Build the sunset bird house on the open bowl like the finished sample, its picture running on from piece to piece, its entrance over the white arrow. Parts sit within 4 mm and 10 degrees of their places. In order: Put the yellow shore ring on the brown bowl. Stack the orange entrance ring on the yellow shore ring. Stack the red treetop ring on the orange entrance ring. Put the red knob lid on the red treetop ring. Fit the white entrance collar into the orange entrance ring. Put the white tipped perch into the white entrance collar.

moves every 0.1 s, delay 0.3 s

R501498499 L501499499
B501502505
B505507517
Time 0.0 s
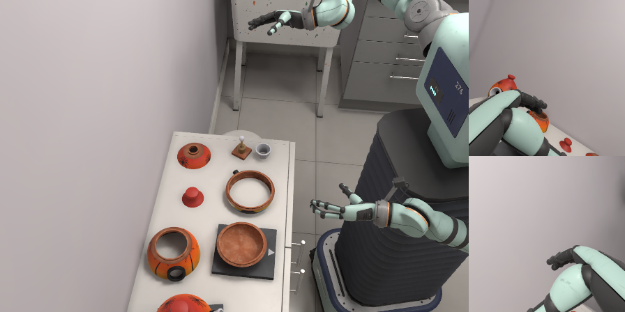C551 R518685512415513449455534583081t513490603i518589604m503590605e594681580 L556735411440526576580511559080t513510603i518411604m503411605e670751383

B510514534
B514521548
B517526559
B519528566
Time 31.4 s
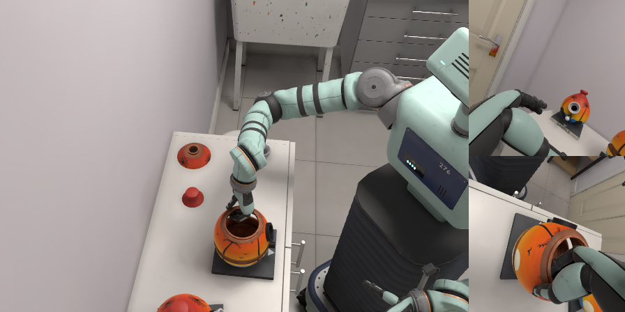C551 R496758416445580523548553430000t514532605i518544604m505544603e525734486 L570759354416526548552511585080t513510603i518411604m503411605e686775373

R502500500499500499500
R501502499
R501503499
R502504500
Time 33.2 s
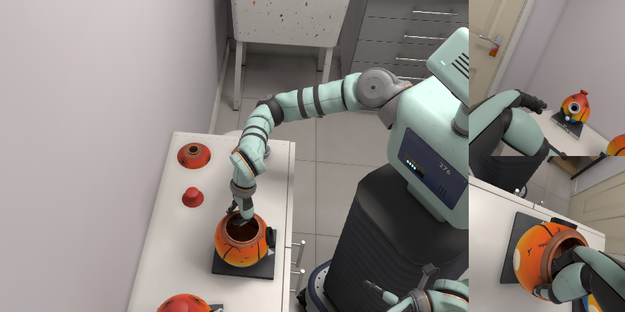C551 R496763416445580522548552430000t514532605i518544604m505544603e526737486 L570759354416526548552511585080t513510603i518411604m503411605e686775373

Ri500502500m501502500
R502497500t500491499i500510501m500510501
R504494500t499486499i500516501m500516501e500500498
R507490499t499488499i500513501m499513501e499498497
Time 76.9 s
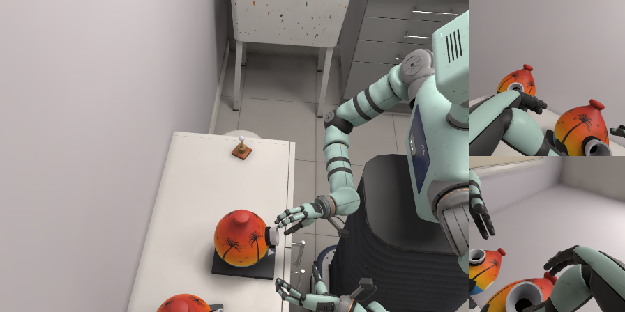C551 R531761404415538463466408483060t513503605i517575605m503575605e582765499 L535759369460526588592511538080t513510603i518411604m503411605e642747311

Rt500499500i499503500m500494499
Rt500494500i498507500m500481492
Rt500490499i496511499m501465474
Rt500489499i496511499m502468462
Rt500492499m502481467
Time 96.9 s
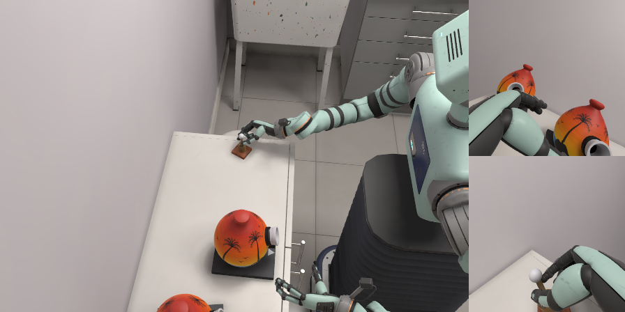C551 R506782497421536451451511586005t513527604i513552605m505537562e620772526 L535759369460526588592511538080t513510603i518411604m503411605e641747311

hold
Rt500503499i500498499
Rt501506497i501494497m500500498
Rt501508497i502492497m500500497
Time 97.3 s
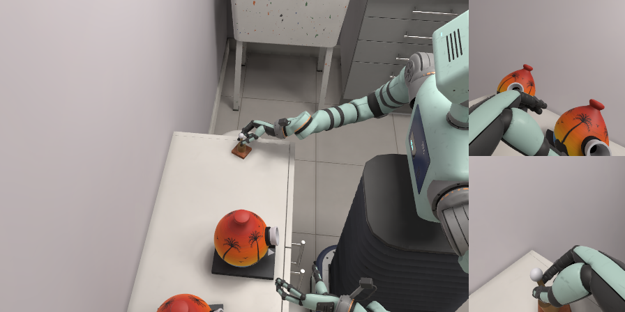C551 R506782497421536451451511586000t513531605i513549605m505537563e620772526 L535759369460526588592511538080t513510603i518411604m503411605e641747311

Rt501508497
Ri501493498m500500497
Rm500500497
hold
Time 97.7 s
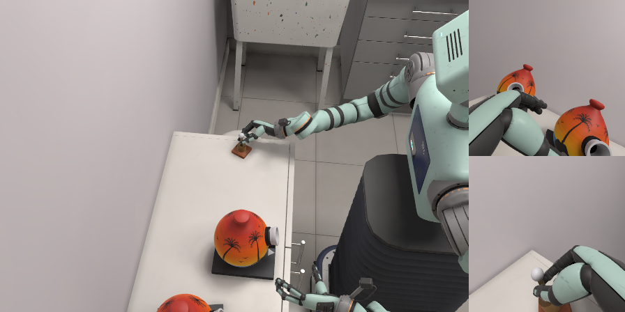C551 R506782497421536451451511586000t513533604i514547605m505537561e620772526 L535759369460526588592511538080t513510603i518411604m503411605e641747311

Rt499500501i499500501m500500504
Rt499490501i499508501m500501503
Rt500485501i499514501
Rt500483500i499515500m500500502
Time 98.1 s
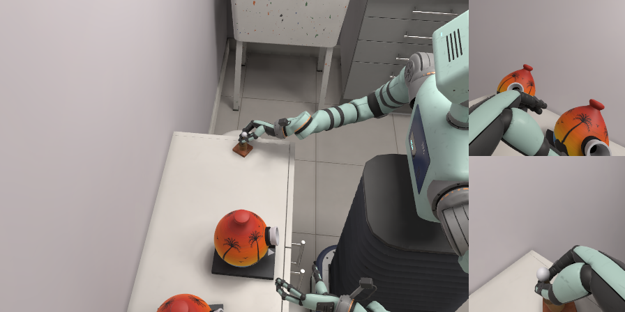C551 R506782497421536451451511586000t513536603i514544604m506537558e620772526 L535759369460526588592511538080t513510603i518411604m503411605e641747311

Rt500488500m500499501
hold
hold
Ri500501500
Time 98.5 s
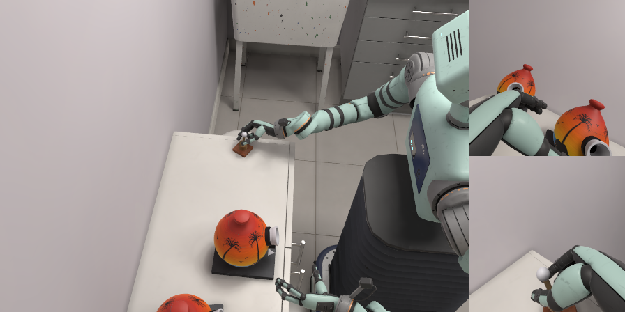C551 R506782497421536451451511586010t513524604i513556605m506538561e620772526 L535759369460526588592511538080t513510603i518411604m503411605e641747311

hold
R503498502
R508497505
R514494509
R519489512
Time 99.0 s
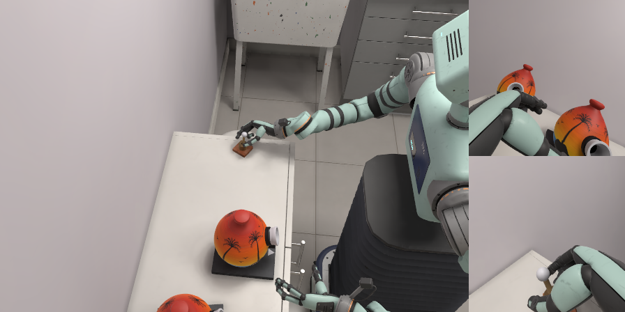C551 R506782497421536451451511586019t513517604i513561605m506537562e620772526 L535759369460526588592511538080t513510603i518411604m503411605e641747311

R518487511e515493514
R510492506
hold
hold
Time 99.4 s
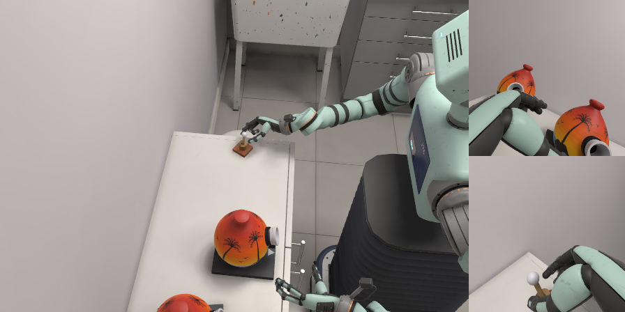C551 R511780500421536451451511586019t513517604i513561605m506537562e626770529 L535759369460526588592511538080t513510603i518411604m503411605e641747311

hold
hold
Rt500499500i500501500m500500501
Rt500494501i501508501m499500508
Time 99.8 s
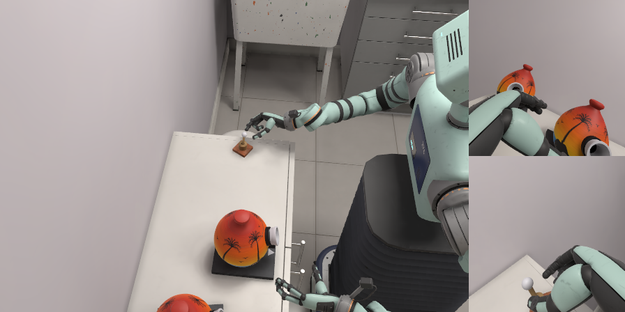C551 R514778502421536451451511586019t513517604i513561605m506537562e628769531 L535759369460526588592511538080t513510603i518411604m503411605e641747311

Rt500485501i503516501m499507525
Rt500477500i505523500m499530540
Rt500478498m500550534
Ri503511498m501546519
Ri503505498m501527503
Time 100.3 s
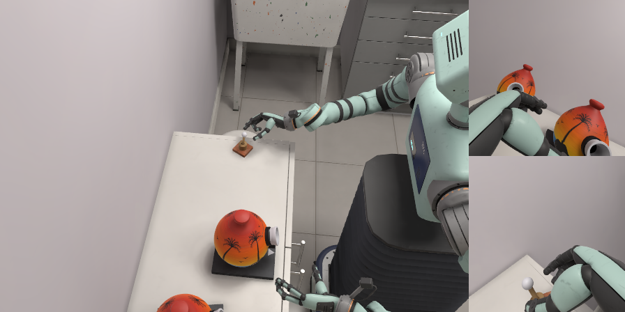C551 R514778502421536451451511586034t512508605i514573607m504538578e628769531 L535759369460526588592511538080t513510603i518411604m503411605e641747311

Rm501512499
hold
Rm500503500
hold
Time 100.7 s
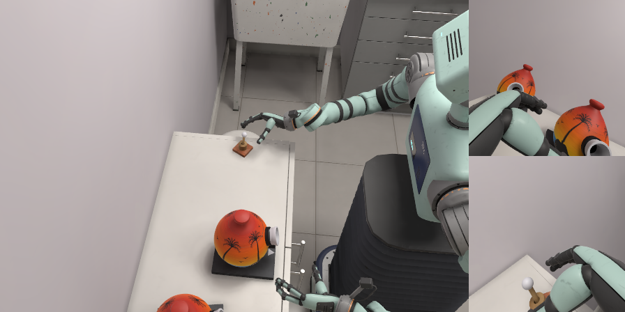C551 R514778502421536451451511586081t512491603i519586605m505586605e628769531 L535759369460526588592511538080t513510603i518411604m503411605e641747311

R500496500502498499500t500509501i500497500m500493500
R499491499507495496500t500515501i500491500m500487500
R498489498511492494500t500515501i500491500m500487501
R498490498513491493500t500512500m500487500
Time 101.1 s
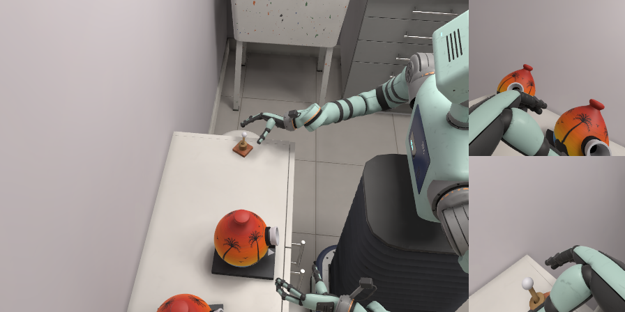C551 R514778502421536450451511586081t512490603i520586605m506590605e628769531 L535759369460526588592511538080t513510603i518411604m503411605e641747311

R499491498513490492500t500512500i501494499m500488500
R499492498513490492500t500513500i501491499m500488500e480476522
R499492498513490492500t500506500i500490500m500488500e480475519
R499492498513490492500t500504500i500489500m500495500e480477515
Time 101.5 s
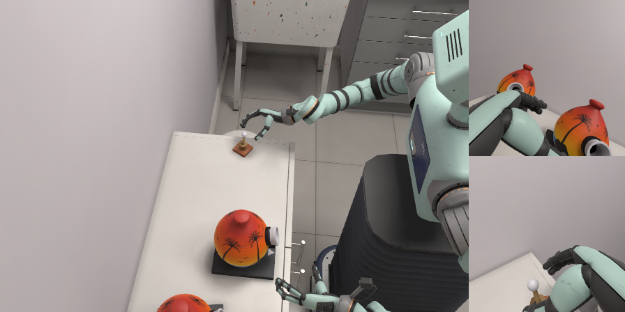C551 R513775501431552449441502581055t513507605i519575606m506574605e622763538 L535759369460526588592511538080t513510603i518411604m503411605e641747311

R498492498513490492500t500503500i500495500m500495500e480478512
R498494498513490492500i500494500e480478510
R498493499513491492500t500499500i500499500m500499500
R497493499513491492500t501509498i499494499m500495498
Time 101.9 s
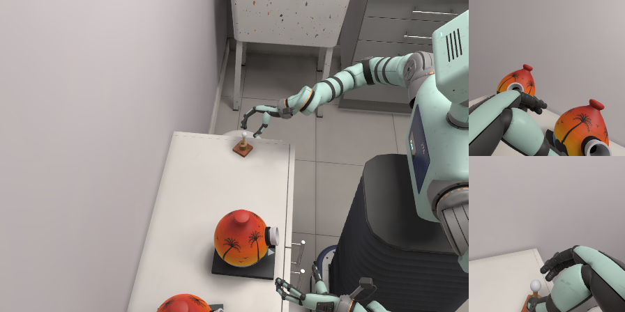C551 R513773500447569452430495571035t513515605i520564606m505562605e614753547 L535759370460526588592511538080t513510603i518411604m503411605e641747311

R496494498513490492500t500501500i500499500m500499500
R496494498513490492500t501507499i500496499m500496499
R496495498513490492500t500498501i500501500m500502501
R496495497513490492500i500501500
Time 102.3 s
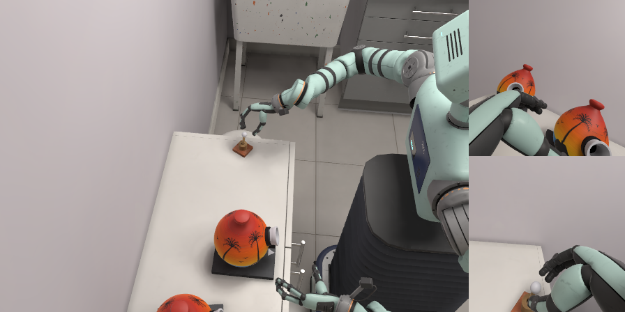C551 R511771499463584461420492559026t513520604i520559605m505559604e605744550 L535759369460526588592511538080t513510603i518411604m503411605e641747311

R496496497513490492500
R495498498513491493500
R495501498513491493500
R495505497512491493500
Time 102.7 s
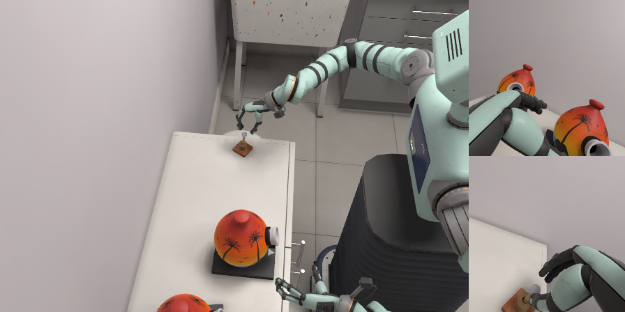C551 R510770499479594474411492544027t513520605i520559605m505559605e597738550 L535759369460526588592511538080t513510603i518411604m503411605e641747311

R496507498509493495500
hold
R501499500501500499500
hold
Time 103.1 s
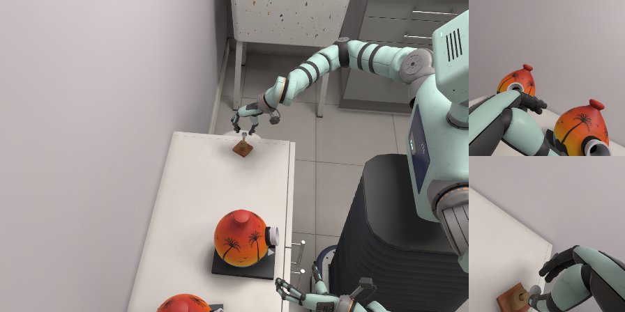C551 R507772498492599490405495531028t513519605i520559605m505560605e589734547 L535759369460526588592511538080t513510603i518411604m503411605e642747311

hold
R502499501500500501500
R503500501499500502500
R503503501499500502500
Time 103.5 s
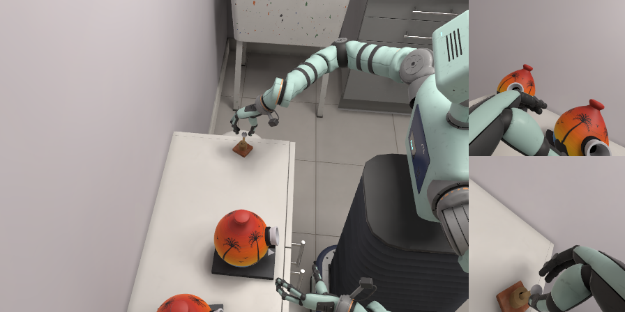C551 R507773498494600492404496529028t513519605i520559605m505560605e587734546 L536759369460526588592511538080t513510603i518411604m503411605e642747311

R502506500
R502508500
R501509500500500501500
R500509499
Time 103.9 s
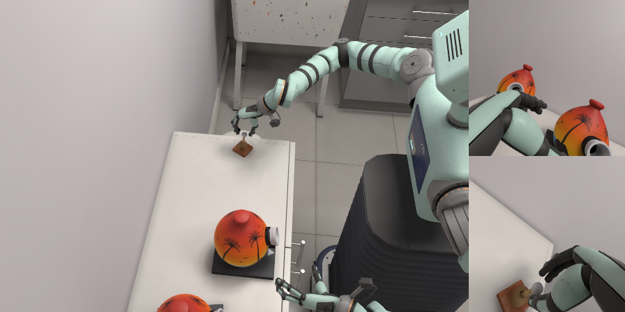C551 R508774499492599492405495529028t513519605i520559605m505560605e589735547 L535759369460526588592511538080t513510603i518411604m503411605e642747311

R500508499
R500506500
R500504500
hold
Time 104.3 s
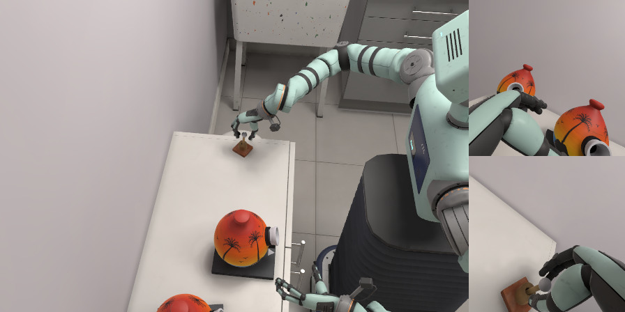C551 R508779498491599492405494529028t513519605i520559605m505560605e590737546 L535759369460526588592511538080t513510603i518411604m503411605e641747311

R501499500
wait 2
Rt500506500i500496500m500495500
R501499500
Rt500506500i500496500m500495500
Rt500506500i500496500m500495500
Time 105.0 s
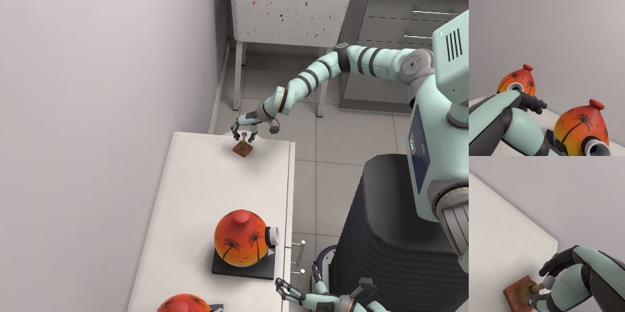C551 R508781498491599492405494529028t513519605i520559605m505560605e590738546 L535759369460526588592511538080t513510603i518411604m503411605e642747311

Rt500505500i500496500m500495500
Rt500505500i500496500m500495500
Rt500505500i500495500m500495500
Rt500506500i500495500m500495500
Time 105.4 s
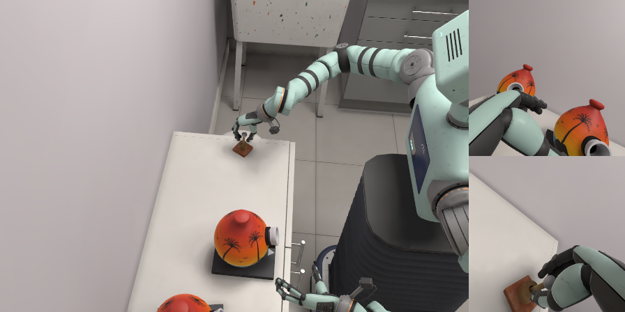C551 R508781498491599492405494529016t513526605i520555605m505554605e590739546 L535759369460526588592511538080t513510603i518411604m503411605e642747311

Rt500506500i500495500m500495500
Ri500495500
Rt499500499i500495500m500500499
hold
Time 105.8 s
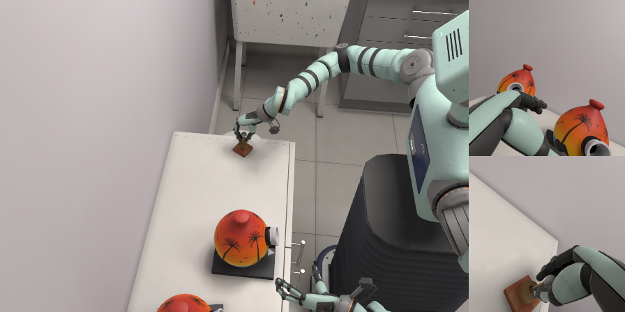C551 R508781498491599492405494529005t513531605i520550605m506548606e590739546 L535759369460526588592511538080t513510603i518411604m503411605e642747311

Rt500508498i499499499m500496498
Rt501512497i499499499m499494498
Rt501511497i500500499
Rt501508497i500498499
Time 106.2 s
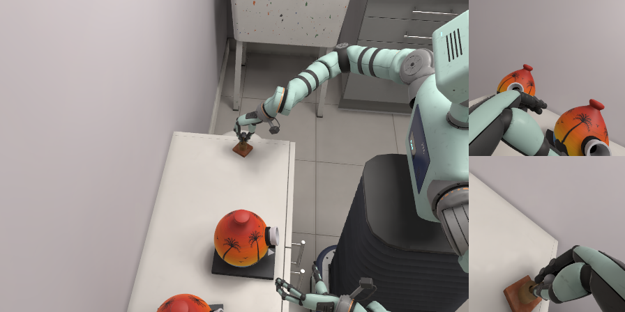C551 R508781498491599492405494529002t513532605i520545606m506548606e590739546 L535759369460526588592511538080t513510603i518411604m503411605e641747311

Rt500507498m500495498
Ri499497499
hold
R501496500
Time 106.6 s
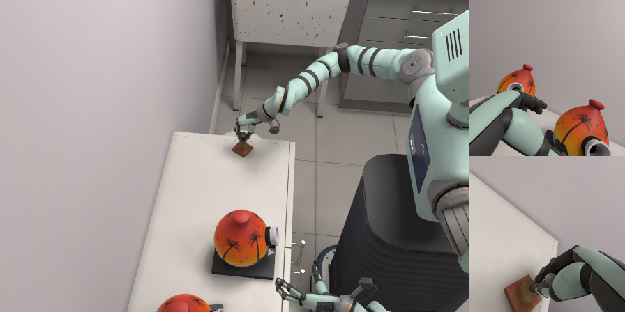C551 R508781498491599492405494529000t514536605i520546605m505547606e590739546 L535759369460526588592511538080t513510603i518411604m503411605e642747311

R501492500
R501489501
R502488501
R502488500
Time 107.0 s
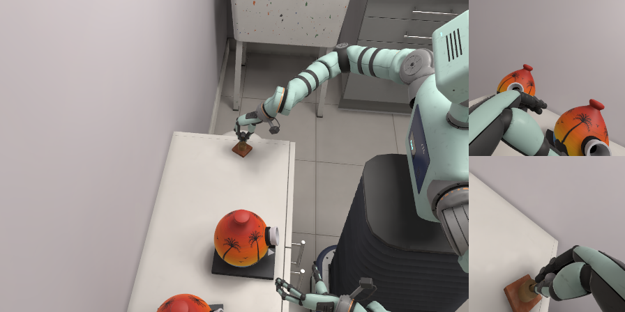C551 R508781498491599492405494529000t514535605i520546605m505547606e590738546 L535759369460526588592511538080t513510603i518411604m503411605e642747311

R501488501
R501488501e497492503
R501489500
R501491500
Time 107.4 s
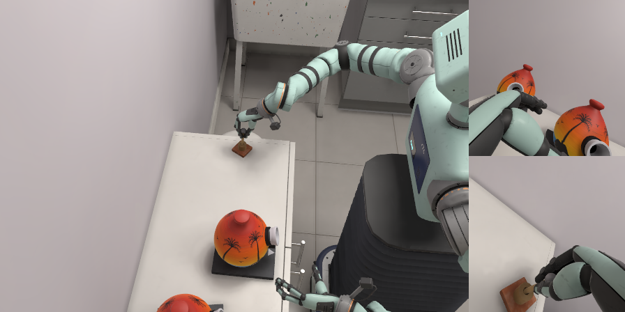C551 R508776498491599492405494529000t514535605i520546605m505547606e589736547 L535759369460526588592511538080t513510603i518411604m503411605e642747311

hold
hold
hold
R502486499
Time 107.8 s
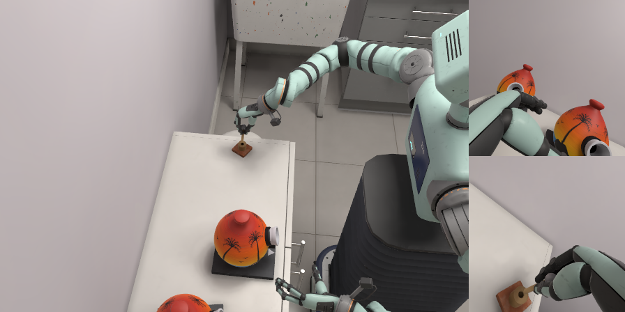C551 R508772498491599492405494529000t514535605i520546605m505547606e588734548 L535759369460526588592511538080t513510603i518411604m503411605e642747311

R503474495500500501500
R508468486502499505500
R512467477504498508500
R516469468506497512500
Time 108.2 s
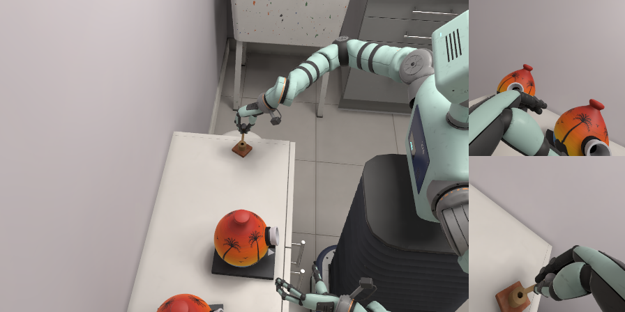C551 R508770498491599492405494529000t514535605i520546605m505547606e588733548 L535759370460526588592511538080t513510603i518411604m503411605e642747311

R519473462507497514500t499508497m500495498
R520478459507497516500t500509497
R521482458507497516500i499496499
R521486457507496515500e482520467
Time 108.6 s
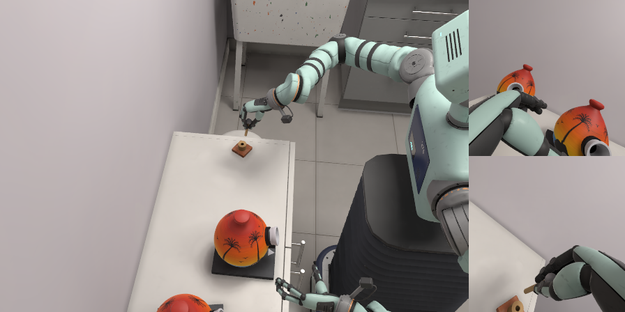C551 R512756489479598497405481526000t514535605i520546605m505547606e584731546 L536759369460526588592511538080t513510603i518411604m503411605e642747311

R521489456507496515500t499509497e483521462
R521491455507497516500e486523457
R522494455507497516500t499506498i499497499e488522455
R521497455507497516500t499507498e490518456
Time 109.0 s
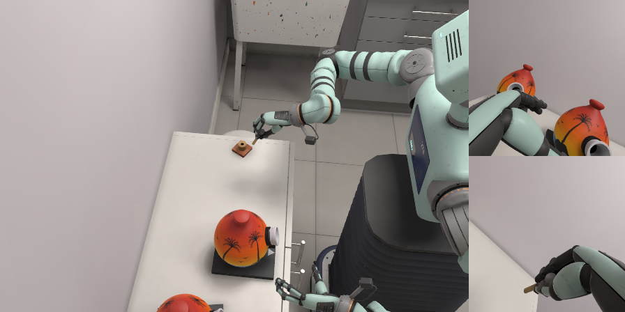C551 R520748471457590506412457518000t514536605i520546606m505547606e576738534 L535759369460526588592511538080t513510603i518411604m503411605e642747311

R520499456507497516500t499508497e492513457
R520501456507496516500t499508497e496512458
R520504456507496515500t499507497m500496498e502514459
R519507456507496515500m500495498e504512460
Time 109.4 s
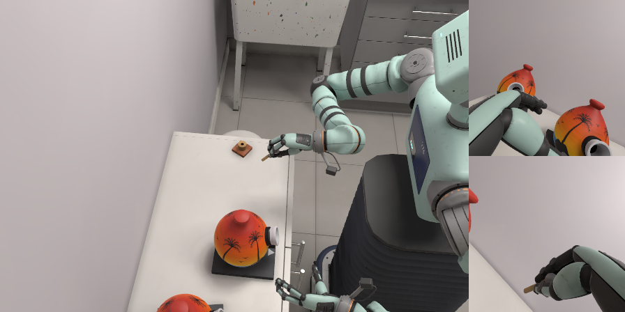C551 R527745450436576513424435508000t514536605i520546606m505547606e570748515 L535759369460526588592511538080t513510603i518411604m503411605e642747311

R518510456507496516500t499508497
R517514457507496516500t500509497
R516518459507496515500
R514523461507496515500i499496498
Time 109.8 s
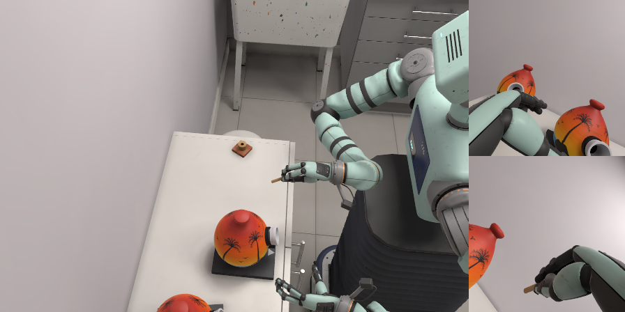C551 R535747430420557518441419496000t514536605i520546606m505547606e570753496 L535759369460526588592511538080t513510603i518411604m503411605e642747311

R512528463507496515500e516510468
R509535468507497515500e524516473
R506540474506497513500e527517477
R503541483505497509500e527516483
